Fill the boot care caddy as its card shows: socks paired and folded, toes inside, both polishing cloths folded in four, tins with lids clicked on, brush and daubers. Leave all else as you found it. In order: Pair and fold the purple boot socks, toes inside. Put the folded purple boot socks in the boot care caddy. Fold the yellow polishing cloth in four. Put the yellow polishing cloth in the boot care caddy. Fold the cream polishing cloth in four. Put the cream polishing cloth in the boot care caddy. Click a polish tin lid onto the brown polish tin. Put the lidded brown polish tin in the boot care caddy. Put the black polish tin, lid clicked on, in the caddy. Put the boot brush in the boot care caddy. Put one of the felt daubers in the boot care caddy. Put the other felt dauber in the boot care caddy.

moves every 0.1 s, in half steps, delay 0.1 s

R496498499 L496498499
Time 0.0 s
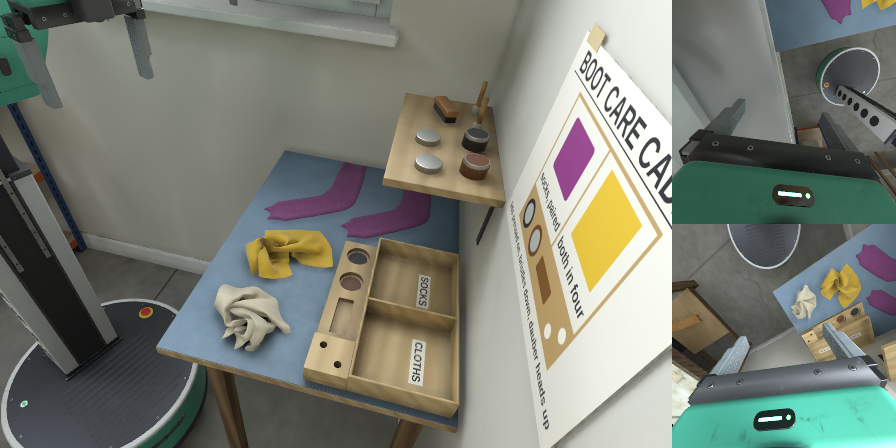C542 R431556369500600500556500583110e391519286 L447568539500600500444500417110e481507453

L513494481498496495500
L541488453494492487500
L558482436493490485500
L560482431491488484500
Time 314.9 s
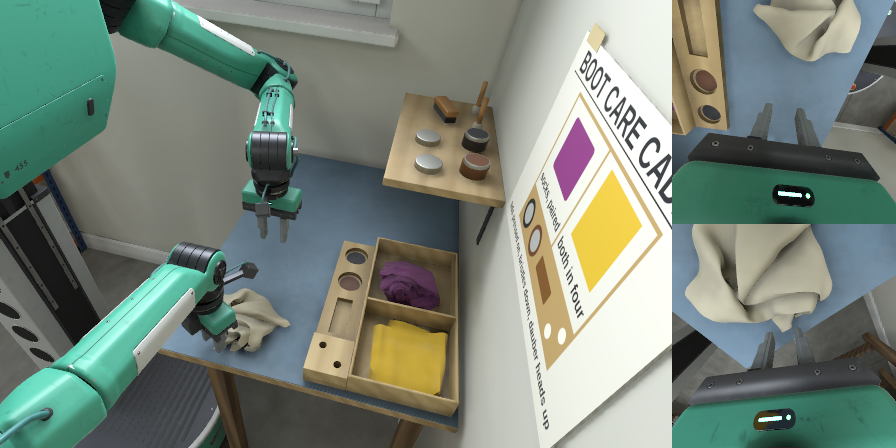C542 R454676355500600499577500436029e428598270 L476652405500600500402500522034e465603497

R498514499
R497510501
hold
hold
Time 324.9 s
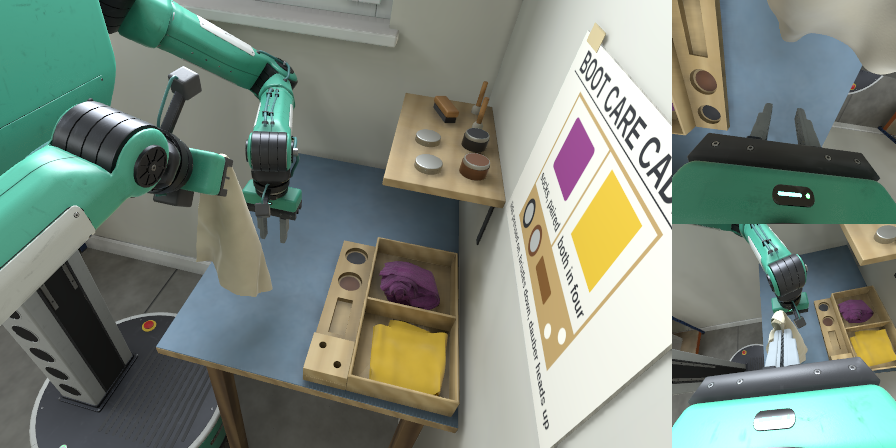C542 R463586368517564575598500478002e414567245 L476652405500600500402500522034e465603497

hold
hold
hold
hold
hold
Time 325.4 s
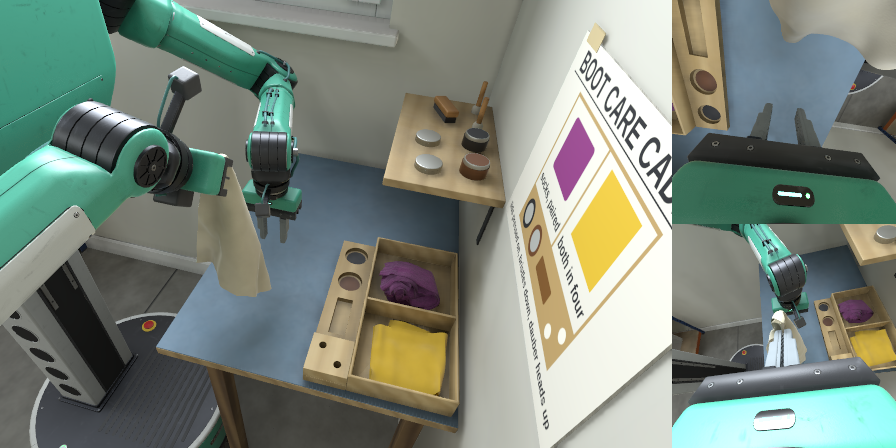C542 R463586368517564575598500478002e414567245 L476652405500600500402500522034e465603497

hold
hold
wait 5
Le486520497
Le469544491
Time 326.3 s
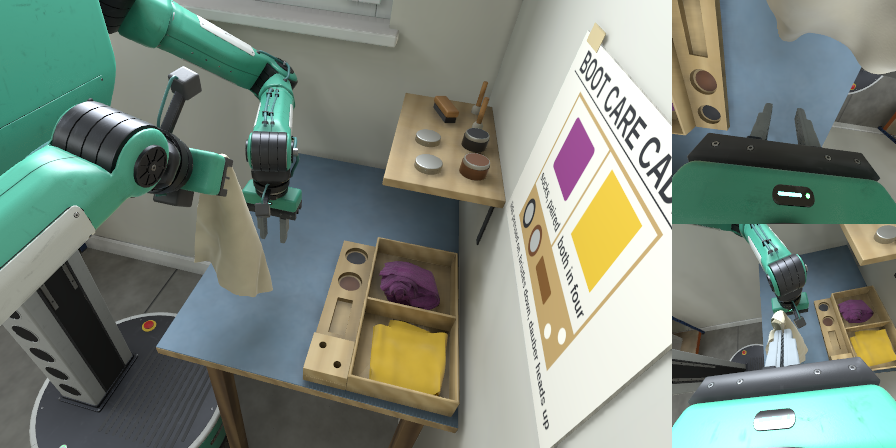C542 R463586368517564575598500478002e414567245 L476652405500600500402500522034e465603497

L497500501e460554487
Le459556483
Le456556480
Le456554475
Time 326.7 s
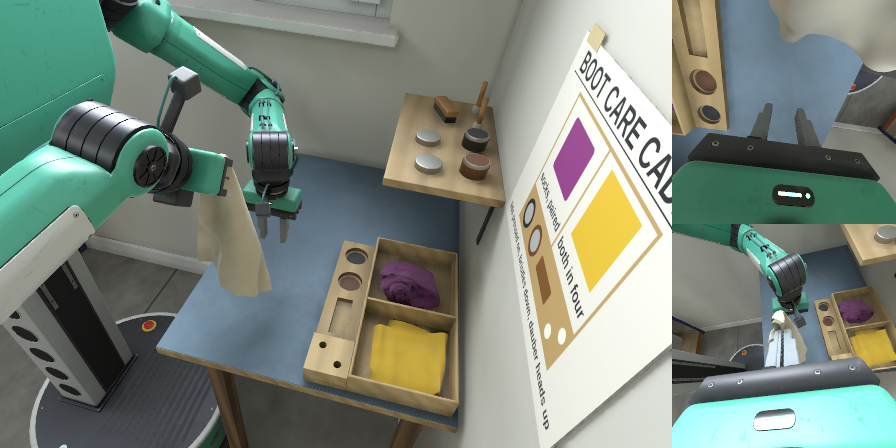C542 R463586368517564575598500478002e414567245 L476652405500600500402500522034e457613495

L497500501e458548474
Le475530482
hold
hold
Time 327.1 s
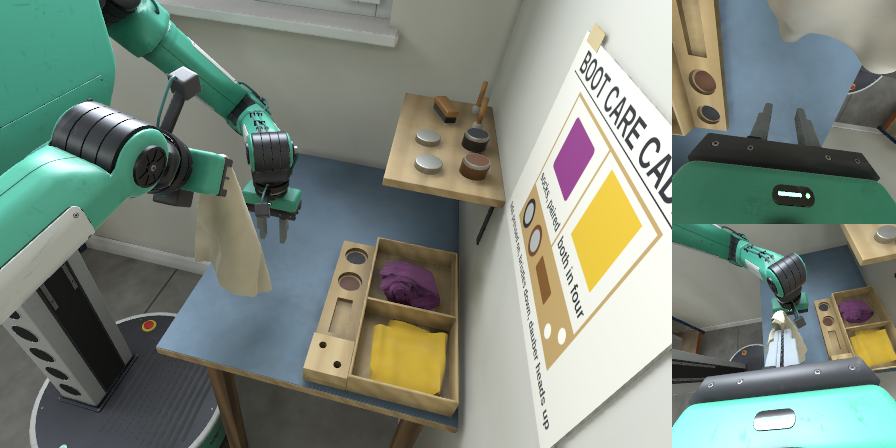C542 R463586368517564575598500478002e414567245 L476652405500600500402500522034e449623490

hold
hold
hold
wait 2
L497498501493500502500
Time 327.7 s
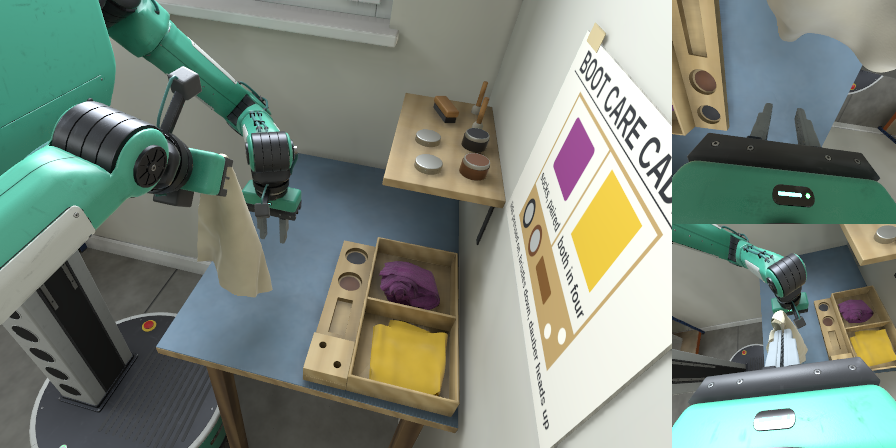C542 R463586368517564575598500478002e414567245 L476652405500600500402500522034e449623490

L496498500484500503500e494490528
L495498502477500504500
L495498502472500507500
L493498502470500506500
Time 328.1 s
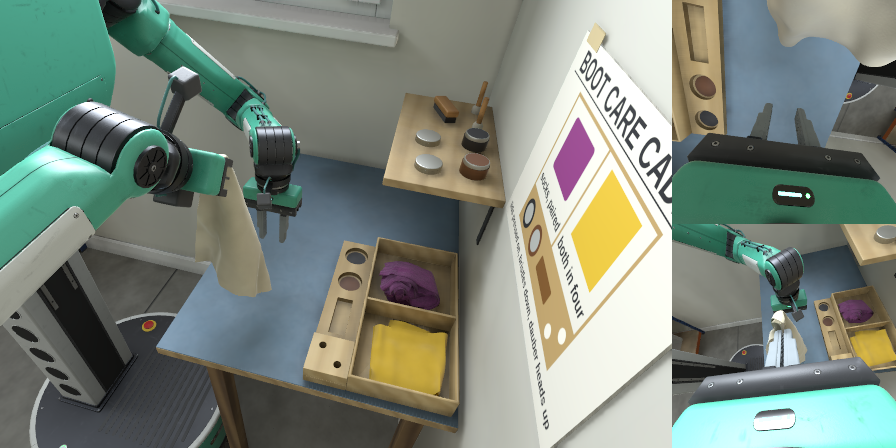C542 R463586368517564575598500478002e414567245 L476652405498599490402500522034e447622495

L493498502472500507500
L496498500472500507500
L496496500470500506500
L493496502470500506500
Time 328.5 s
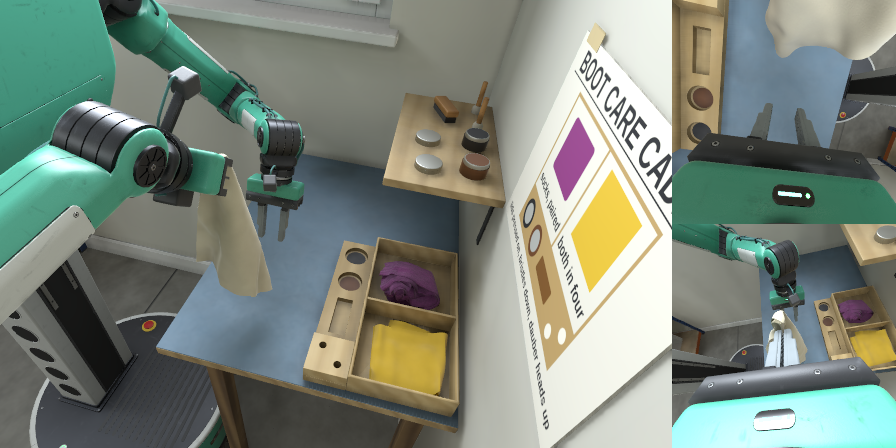C542 R463586368517564575598500478002e414567245 L475652405493594468402500522034e439621504

L493496502470500506500
L495496502472500507500
L496494500472500507500
L495494502470500506500
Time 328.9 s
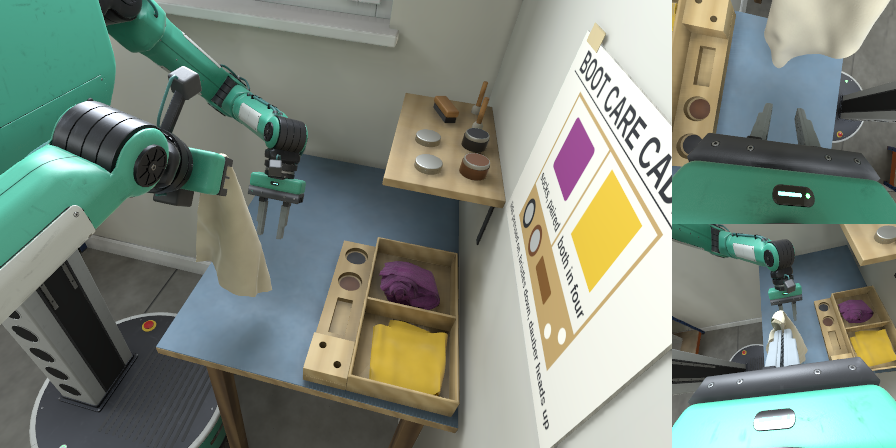C542 R463586368517564575598500478002e414567245 L474651405488583446403500522034e431620511

L495494502470500506500
L495494502472500507500
L495494502472498507500
L493494502470498506500
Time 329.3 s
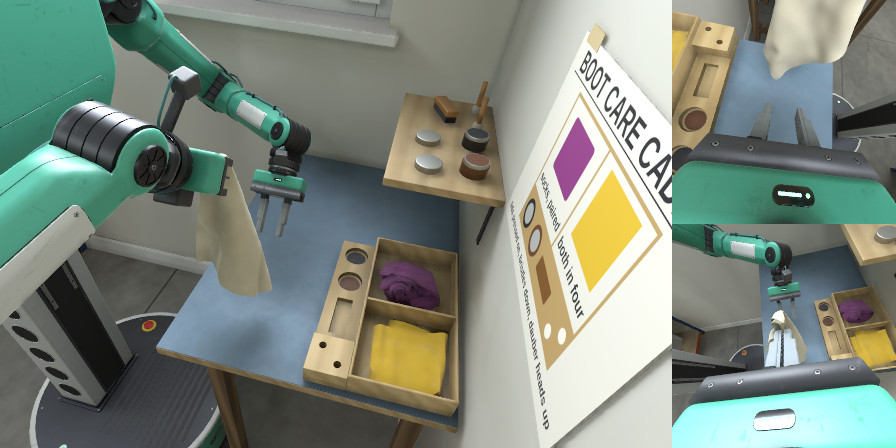C542 R463586369517564575598500478002e414567245 L473650406484568429403500522034e424620516

L493494502470500506500
L494492504472500507500
L496492505472500507500
L496492505472500507500
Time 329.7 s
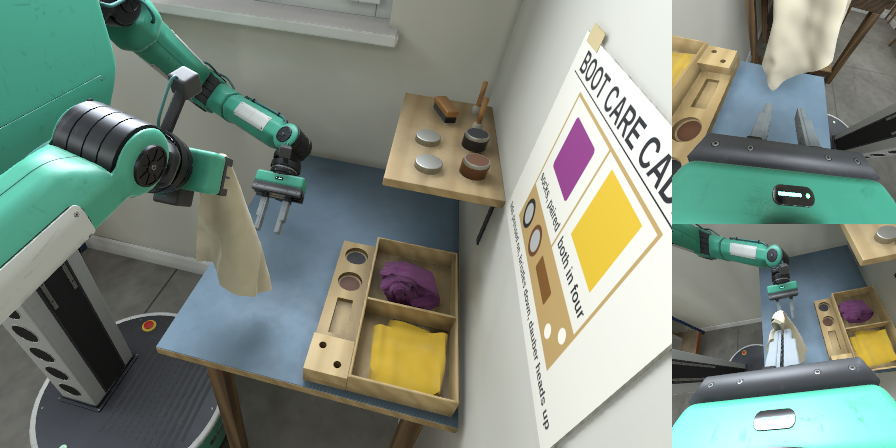C542 R463586369517564575598500478002e414567245 L472649406481552417402500522034e416621518

L495492502473500505500
L495494502477500504500
L495496502484500503500
L497496501493500502500
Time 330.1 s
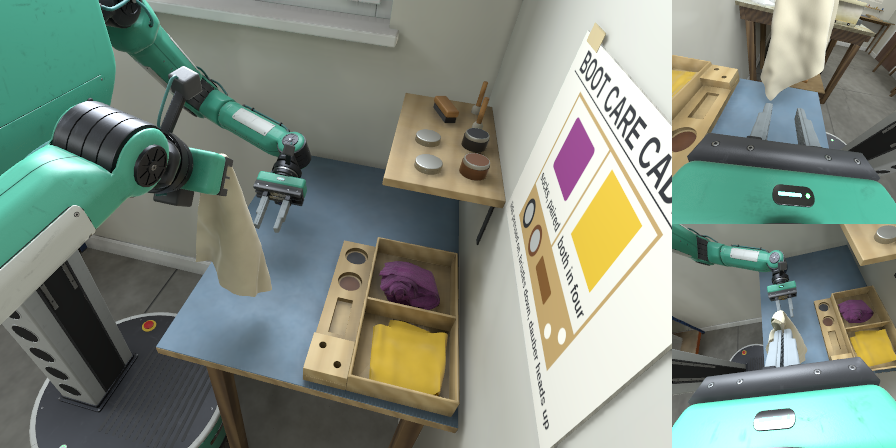C542 R463586369517564575598500478002e414567245 L472647407480533408402501522034e410625515

hold
L498498499500500500500
hold
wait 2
R503498499500506500500 L500498500500498500496
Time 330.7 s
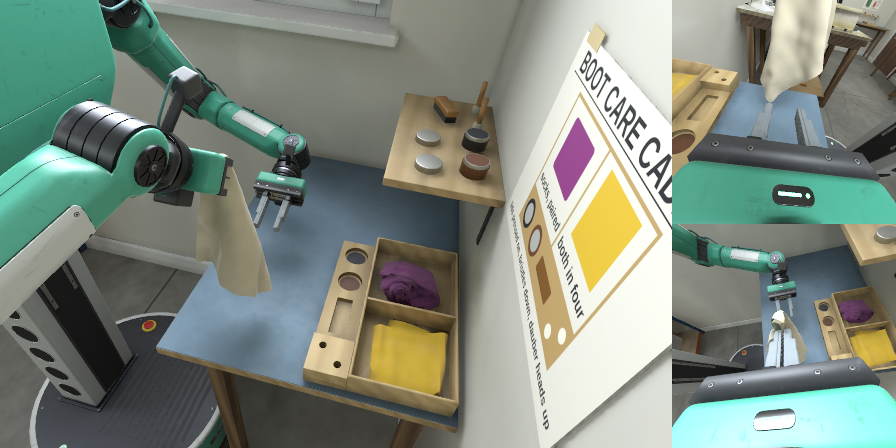C542 R463586369517564575598500478002e414567245 L472647407479531407402500522034e409625515

R505498498499512502500 L503494499500496500500
R507498498499516502500 L503492497498494499500
R510498497500520500500 L503492497498494499500
R511498498498522499500 L506490496500492500500
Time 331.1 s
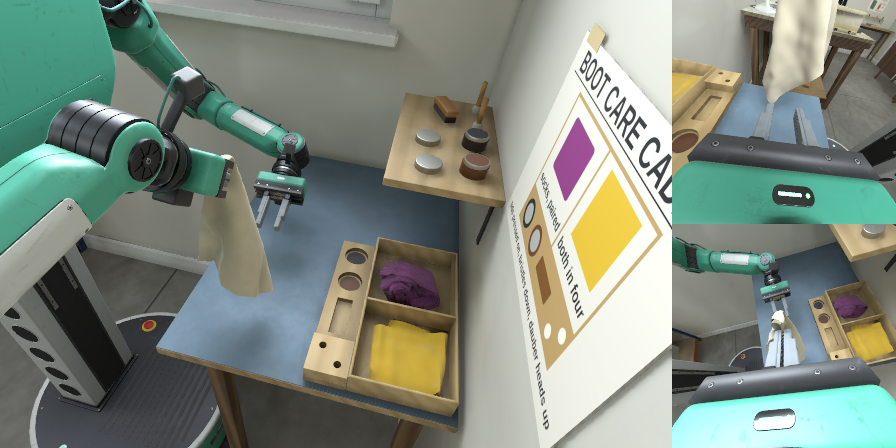C542 R465586368524565572595501468002e414567245 L473646407482530406402501519030e408625515

R512498496497522501500 L506490496500492500500
R512498496497522501500 L506490496498492499500
R511498498497522501500 L506490496497492501500
R510498497499522502500 L506490496498492499500
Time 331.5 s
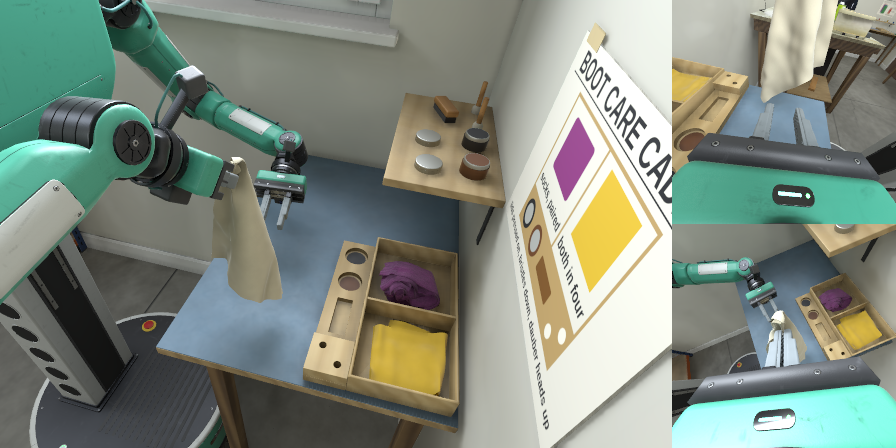C542 R468586367535566566588501453002e416566245 L474644406488529405401501513030e407626515

R512498496499522502500 L506492496498492499500
R512498496497522501500e516494508 L505492498500494500500
R510498495497522501500 L506490496500494500500
R510498495497522501500 L506490496498492499500
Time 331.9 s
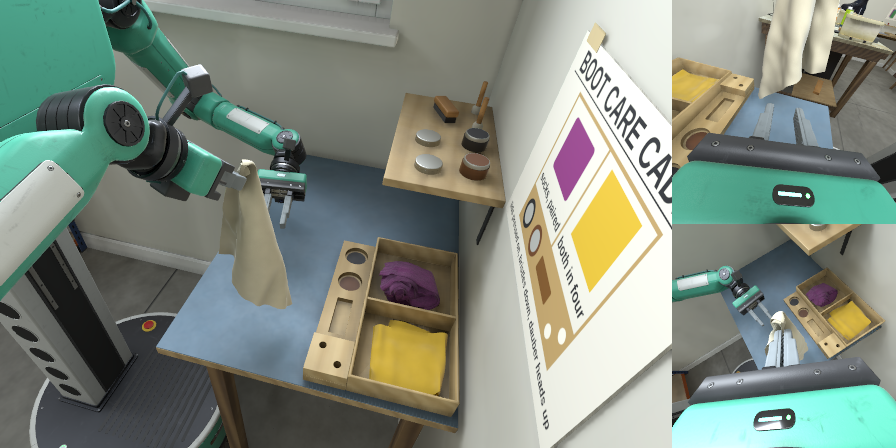C542 R471586366544568559579501439002e419566247 L476643405493529404400501507030e406626515

R510498495497522501500 L505490498498492499500
R510498495498522499500 L505490498500492500500
R510498495500522500500 L506490496500492500500
R510500495499522502500 L506490496498492499500
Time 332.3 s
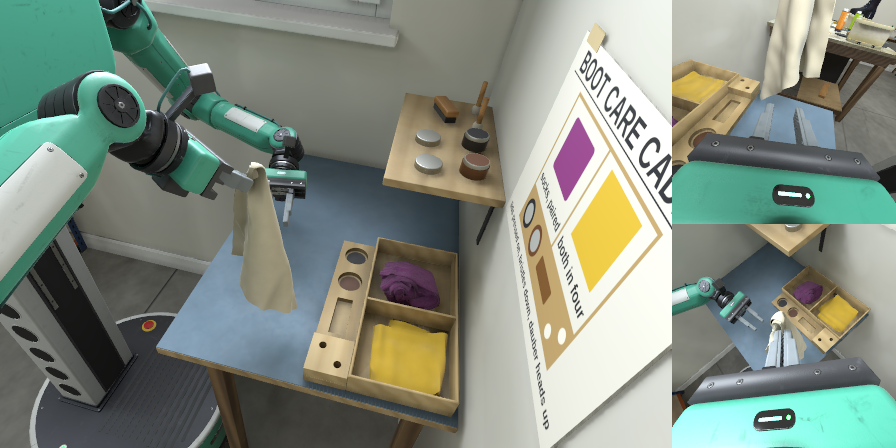C542 R474586365553569550568501426002e422567249 L478641404499528404400501501030e405626515

R510500495497522501500 L506490496498492499500
R510498497497522501500 L506492496498492499500
R508498495497522501500 L506492496497494501500
R508498495497522501500 L505490498499494502500
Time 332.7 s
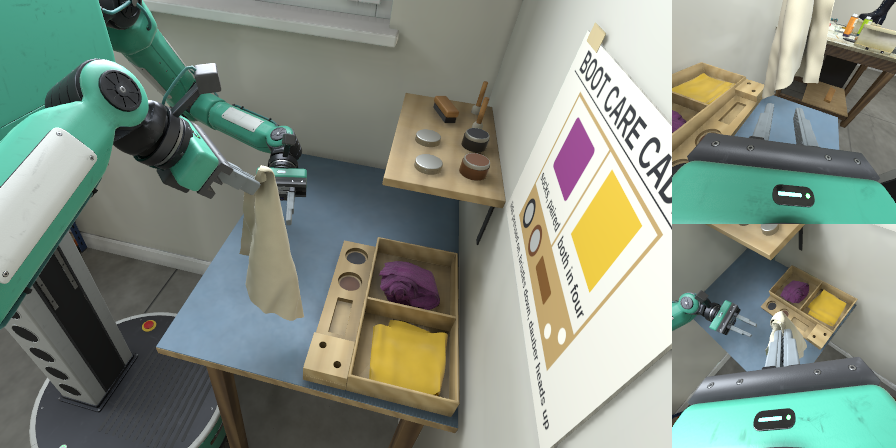C542 R477586365559570539554501416002e427568253 L480639403505527404400501495030e404627514

R510498495497522501500e525492518 L505490498500492500500
R510498495499522502500 L506490496498492499500
R508498495499522502500 L506490496498492499500
R506498496497516501500 L503492497500494500500
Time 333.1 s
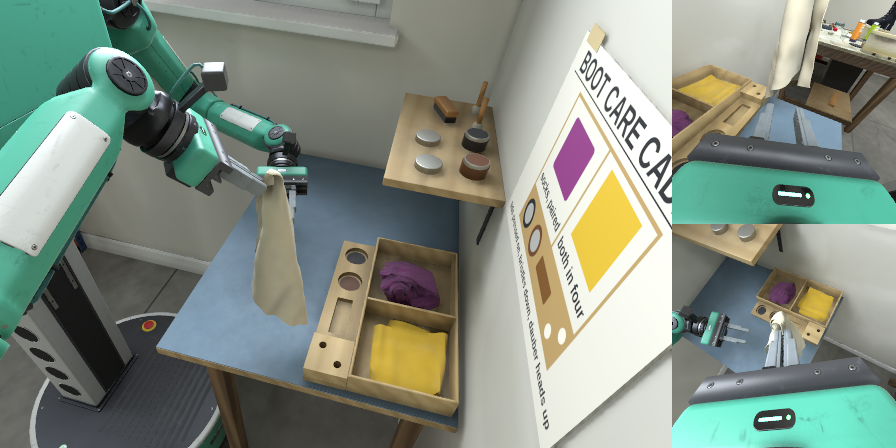C542 R479586363564572528540501408002e432567257 L481637403510526404401500490030e403627514

R503498497498512499500 L501494498500496500500
hold
hold
L498498499
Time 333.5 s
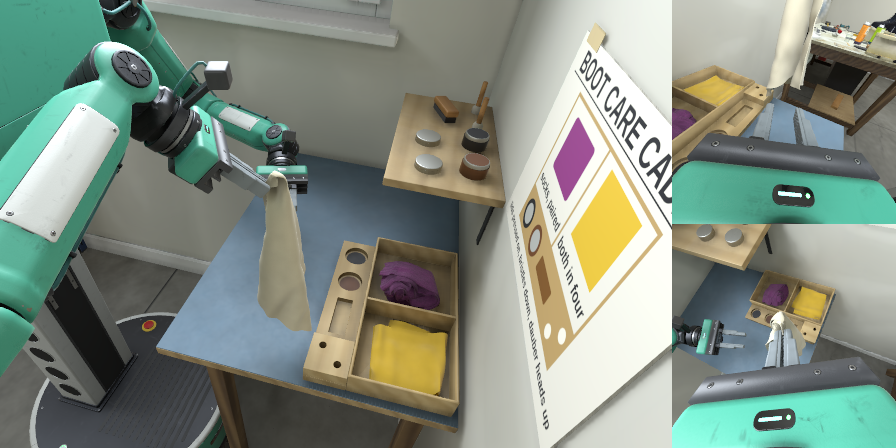C542 R481586363566572523533500406002e435567260 L482636402512526404401500487030e403627514

hold
hold
hold
hold
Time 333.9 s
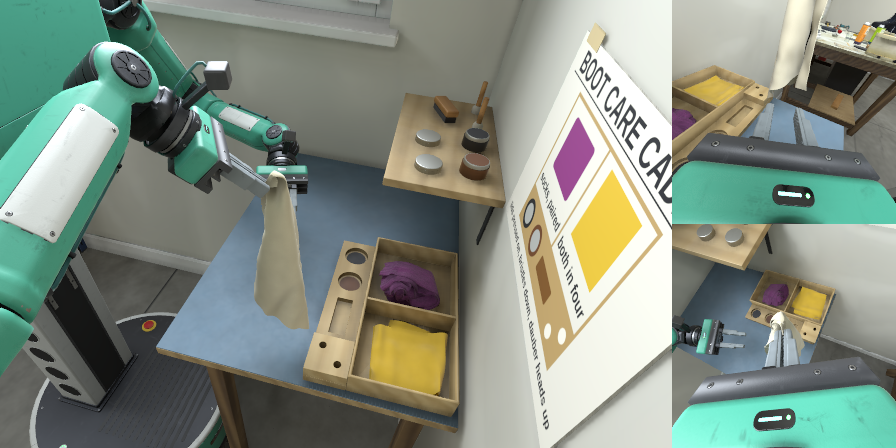C542 R480586363566572523533500406002e435567260 L482636402512526404401500487030e403627514

R497498497
hold
hold
hold
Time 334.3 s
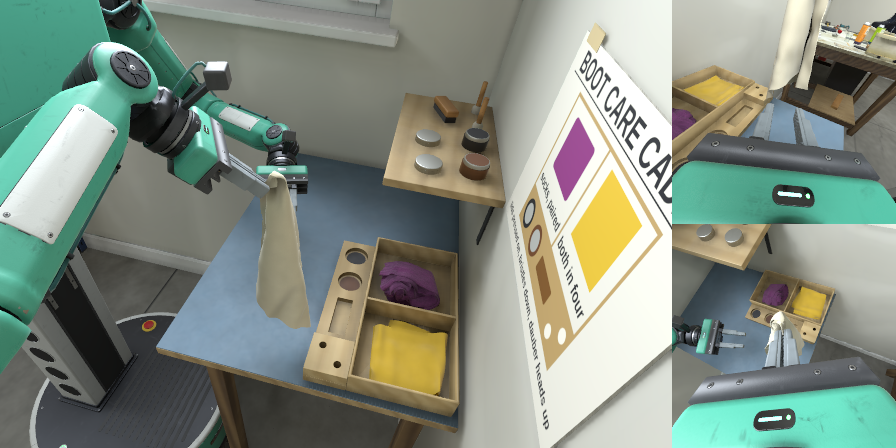C542 R480586363566572523533500406002e435567260 L482636402512526404401500487030e403627514

hold
hold
hold
hold
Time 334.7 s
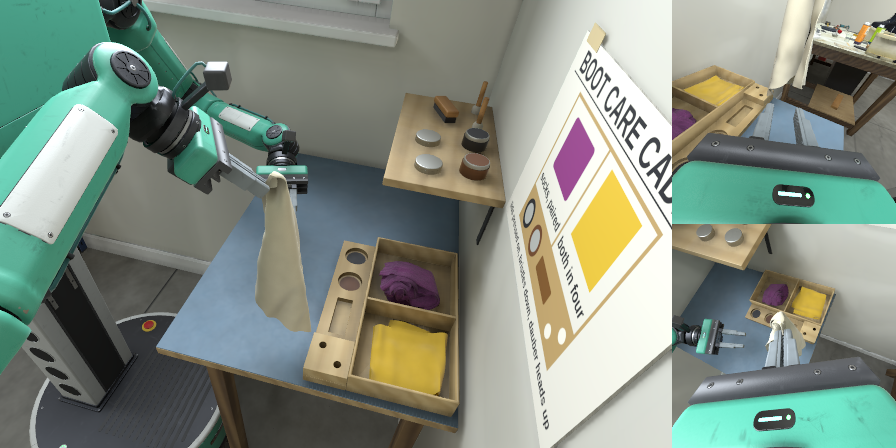C542 R480586363566572523533500406002e435567260 L482636402512526404401500487030e403627514

hold
hold
hold
hold
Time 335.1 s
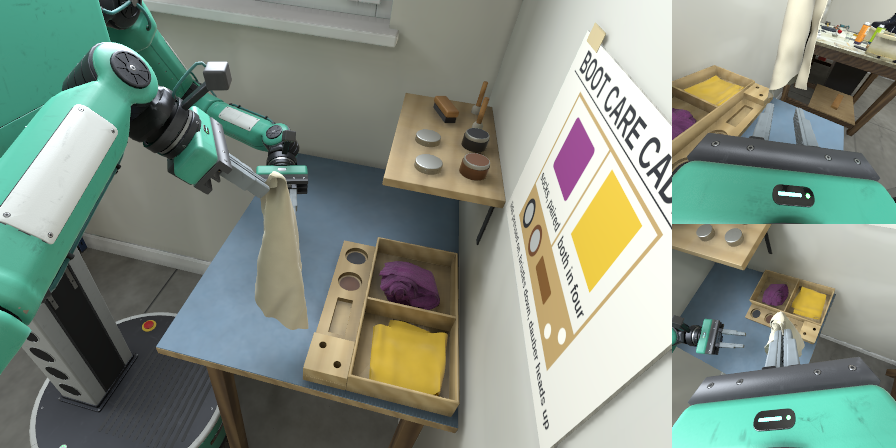C542 R480586363566572523533500406002e435567260 L482636402512526404401500487030e403627514

hold
hold
hold
hold
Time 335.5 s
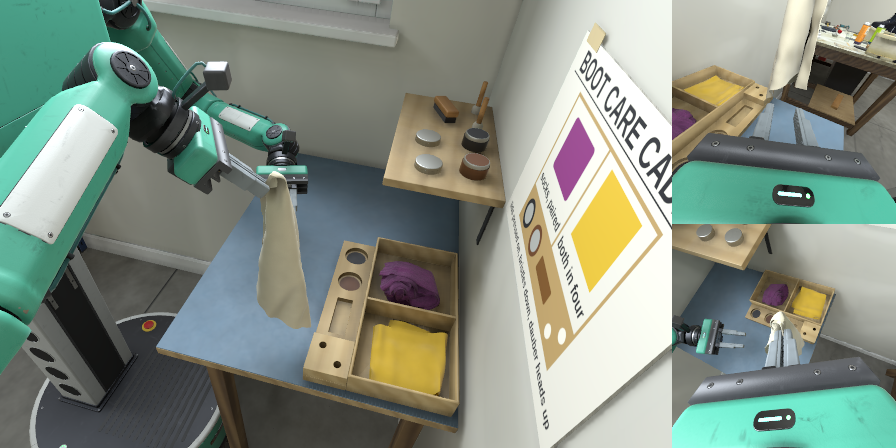C542 R480586363566572523533500406002e435567260 L482636402512526404401500487030e403627514

hold
hold
hold
hold
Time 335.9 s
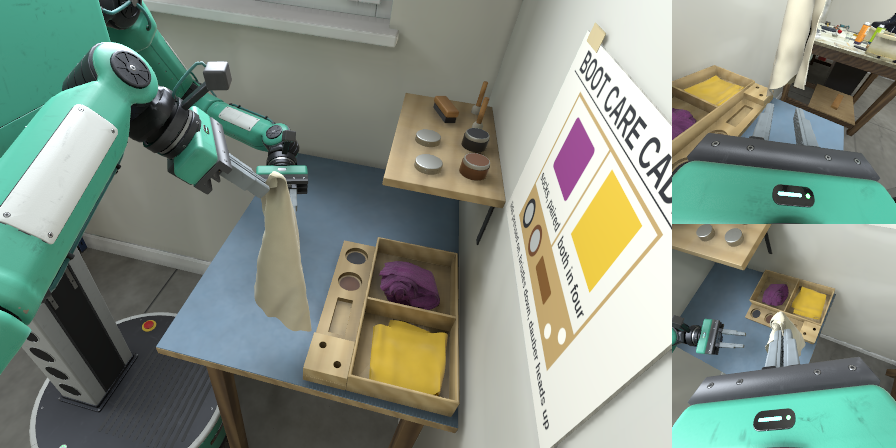C542 R480586363566572523533500406002e435567260 L482636402512526404401500487030e403627514

hold
hold
hold
hold
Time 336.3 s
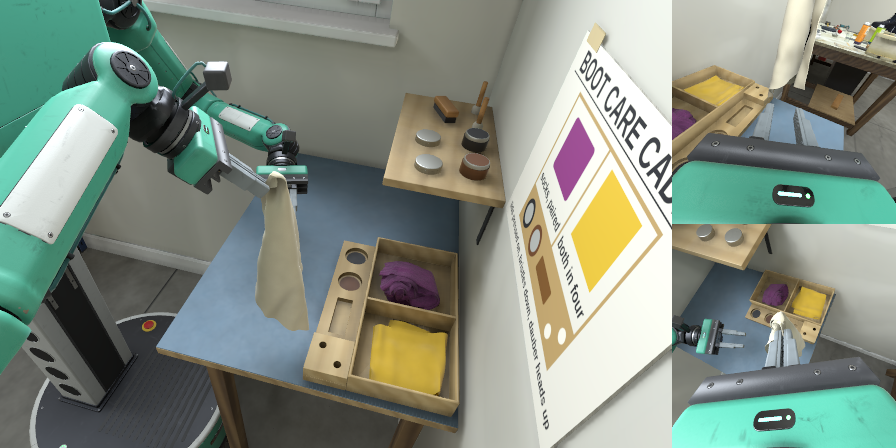C542 R480586363566572523533500406002e435567260 L482636402512526404401500487030e403627514

hold
hold
hold
hold
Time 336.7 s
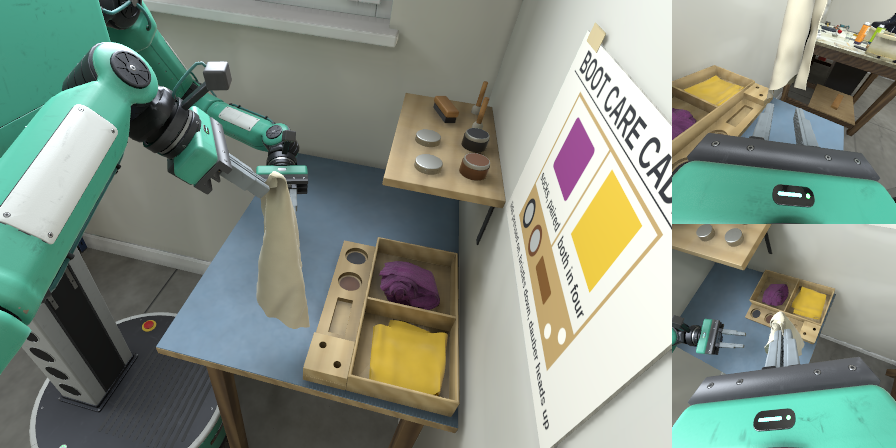C542 R480586363566572523533500406002e435567260 L482636402512526404401500487030e403627514

hold
hold
hold
hold
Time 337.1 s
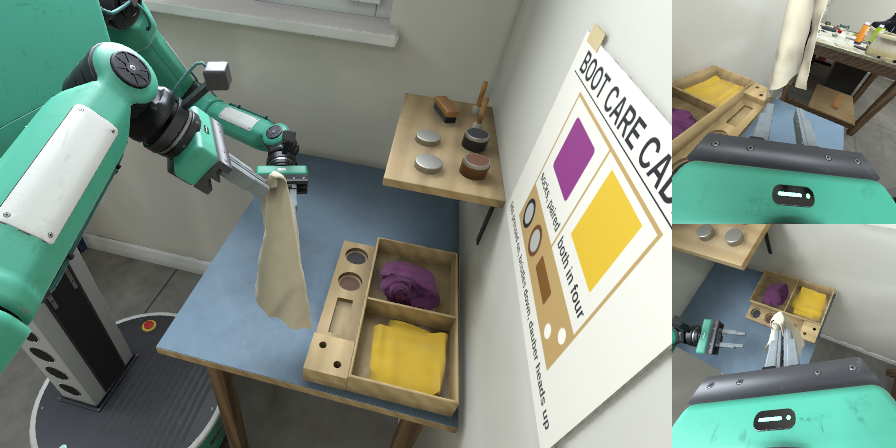C542 R480586363566572523533500406002e435567260 L482636402512526404401500487030e403627514

hold
hold
hold
hold
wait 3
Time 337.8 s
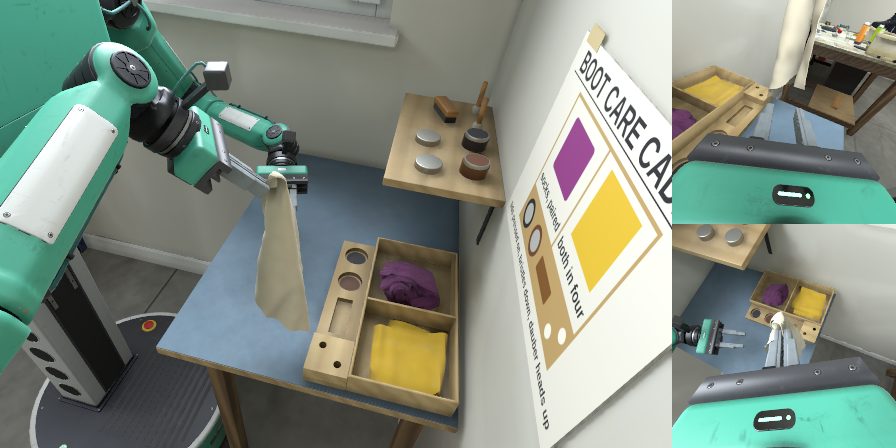C542 R480586363566572523533500406002e435567260 L482636402512526404401500487030e403627514

hold
hold
hold
hold
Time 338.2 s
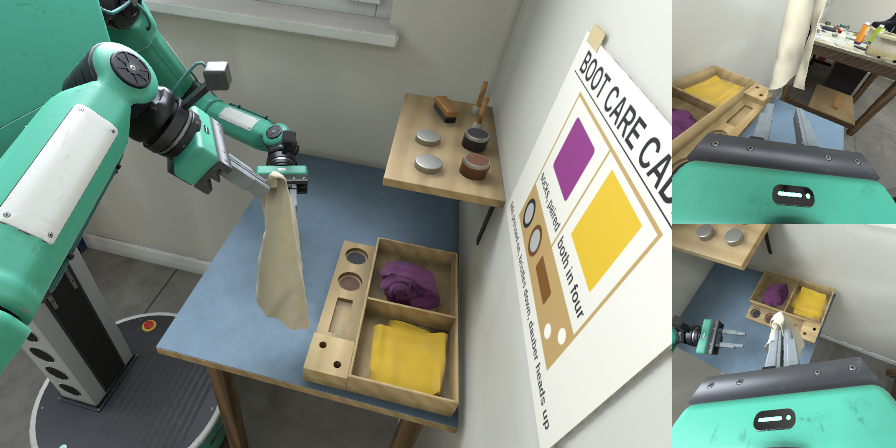C542 R480586363566572523533500406002e435567260 L482636402512526404401500487030e403627514

hold
hold
hold
hold
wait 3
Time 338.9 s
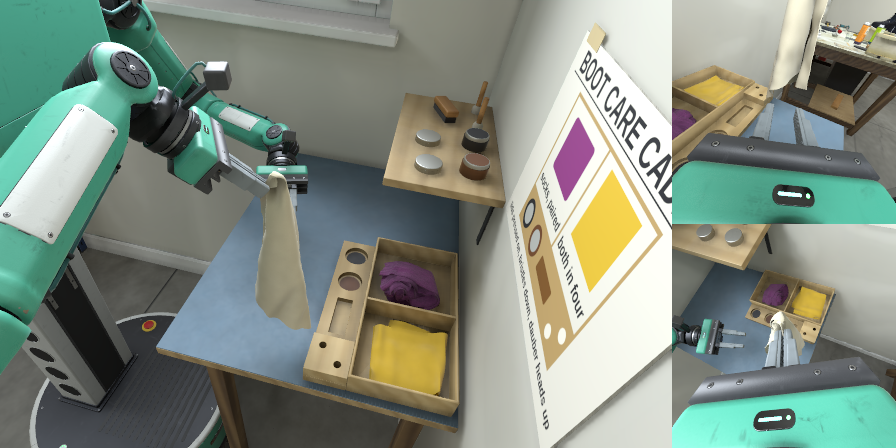C542 R480586363566572523533500406002e435567260 L482636402512526404401500487030e403627514

hold
hold
hold
hold
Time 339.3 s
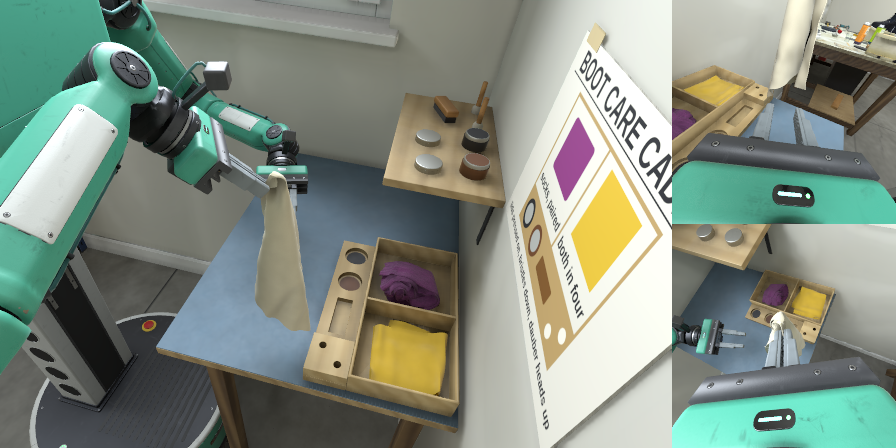C542 R480586363566572523533500406002e435567260 L482636402512526404401500487030e403627514

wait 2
L494500493500494500496
L488498485498490499500
L482496479499486497500
L480496473499482497500
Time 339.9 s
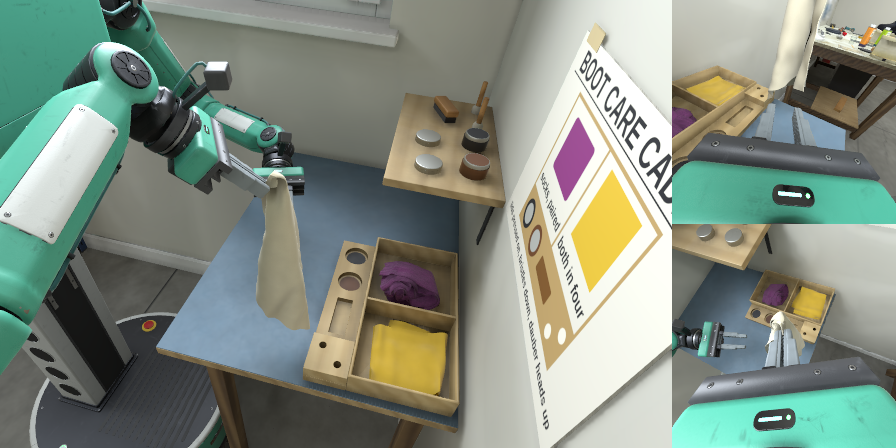C542 R480586363566572523533500406002e435567260 L481636400517525405402500482026e401628513

L479498471498480499500
L478498473498480499500
L480496473496480499500e451524465
L480496473496480499500
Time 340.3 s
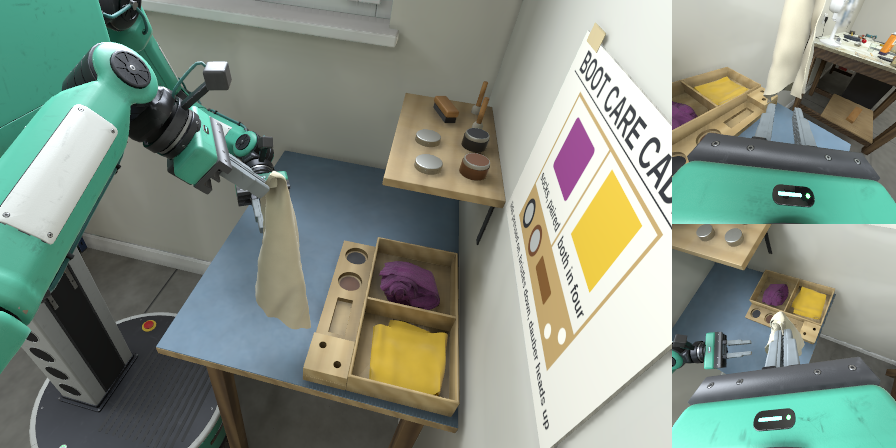C542 R480586363566572523533500406002e435567260 L477636395530524408405501469026e393630510

L478498473498480499500
L479498475498482499500
L484496481498486499500
L488498487498490499500
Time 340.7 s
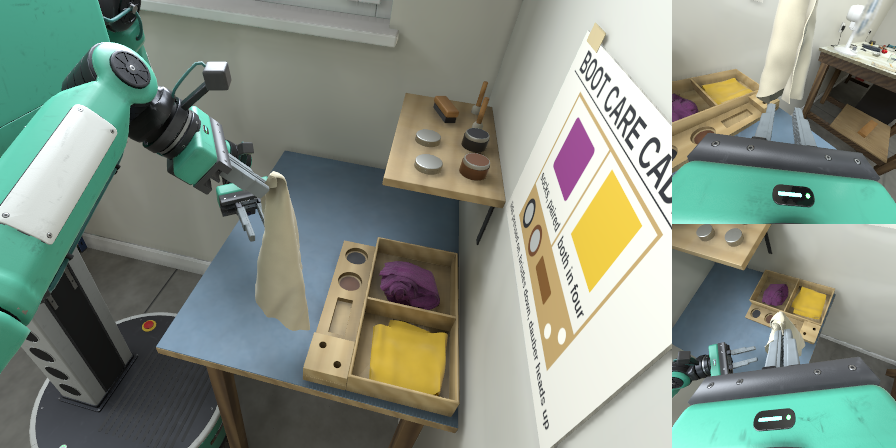C542 R480586362566572523533500406002e435567260 L473636389544521413410500455026e380636498

hold
L496498499500498500500
hold
hold
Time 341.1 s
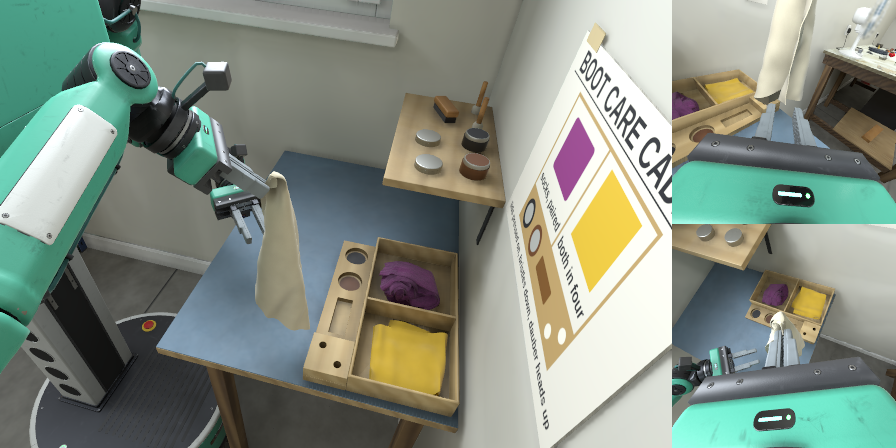C542 R480586362566572523533500406002e435567260 L472635388548521415413500451026e374638493

hold
L502500494
L507500488
L509500482
L510502478
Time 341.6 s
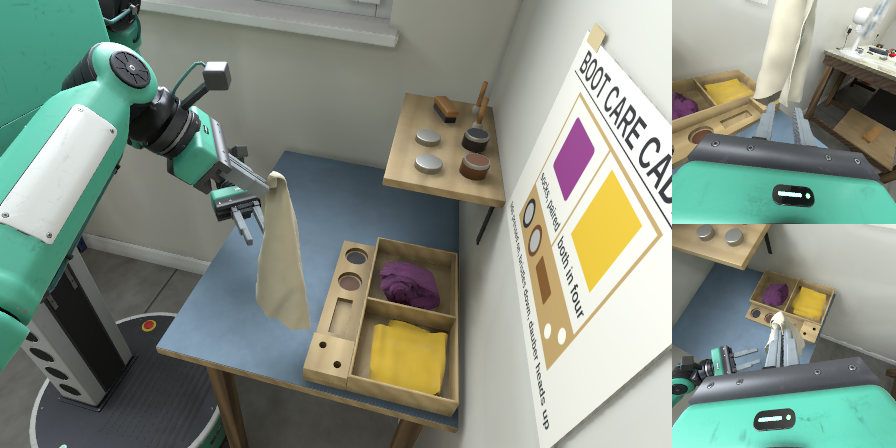C542 R480586363566572523533500406002e435567260 L473635386548520415413500451026e375639491

L510502478
L510500478
L510500478
L510500478
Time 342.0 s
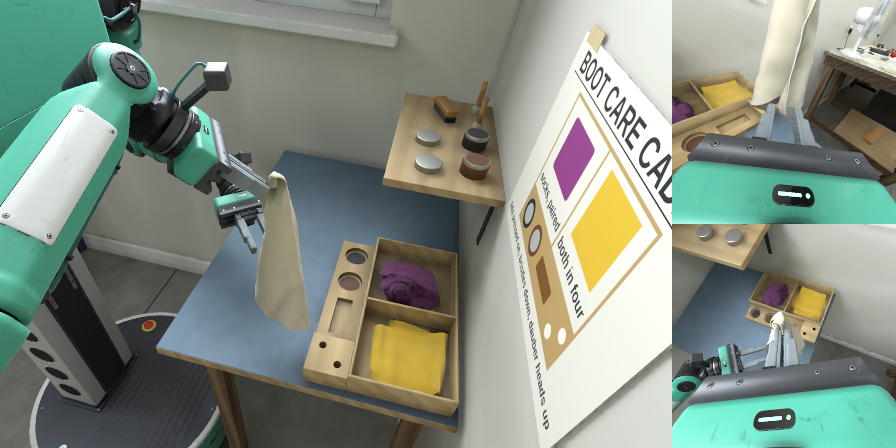C542 R480586362566572523533500406002e435567260 L476636381548521415413500451026e378641486

L506500483
L504500489
hold
hold
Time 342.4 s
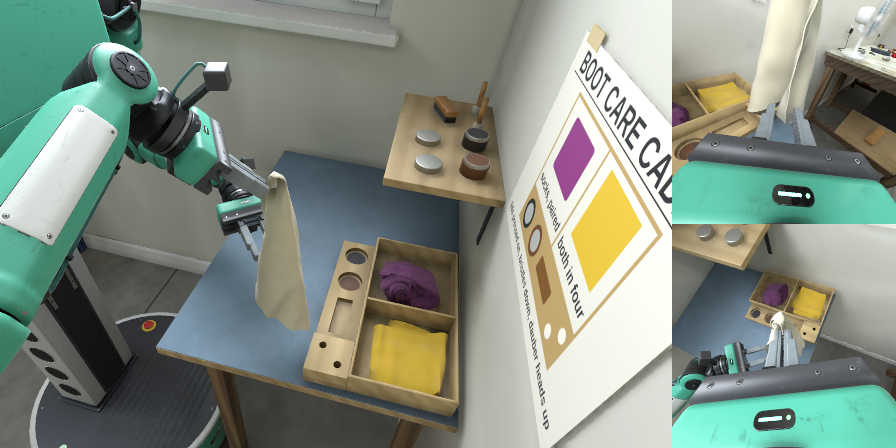C542 R480586362566572523533500406002e435567260 L478636377548521415413500451026e380643481

L497498501500500500488
hold
hold
hold
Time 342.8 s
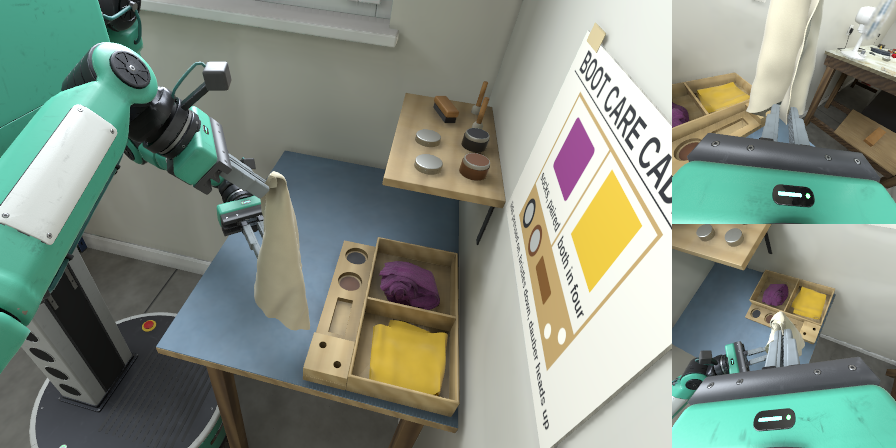C542 R480586362566572523533500406002e435567260 L478636377548521415413500451014e380643481

L499498502500500500486
hold
hold
L498500499
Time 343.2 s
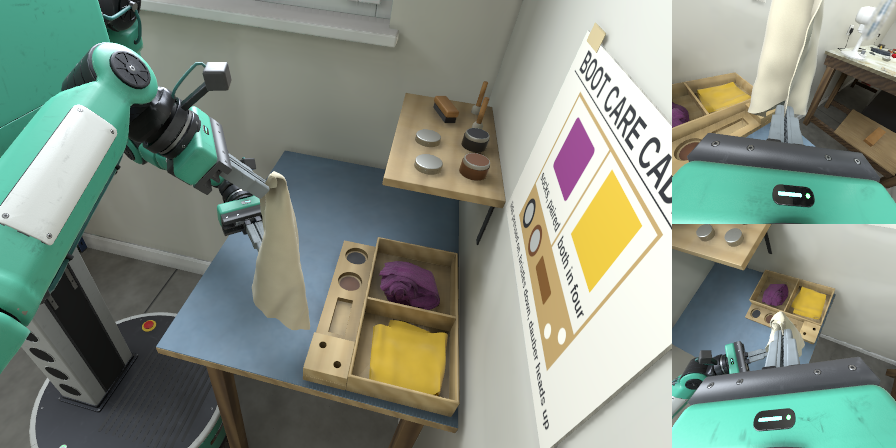C542 R480586362566572523533500406002e435567260 L478636377548521415413500451002e380643481

hold
hold
L497498501
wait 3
B496500500
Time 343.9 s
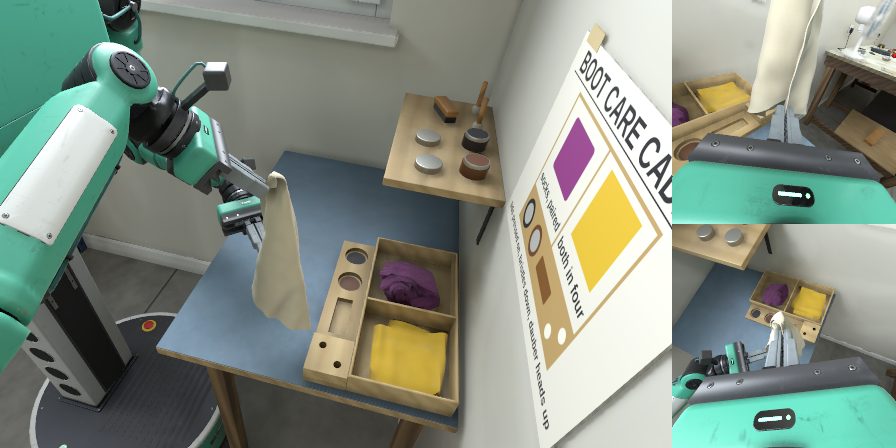C542 R480586362566572523533500406002e435567260 L478636377548521415413500451002e380643481

B486500500
R493496502500500500500 B472500500
R488494504 B459500499
B450500499
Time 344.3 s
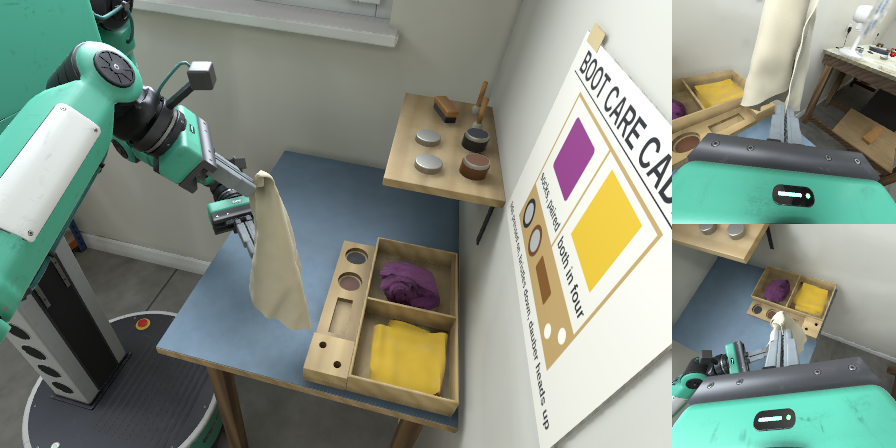C542 R473587364565572523533500406002e429567261 L470637379548521415413500451002e374643483

B444500499
B442500499
B446500499
B453500499
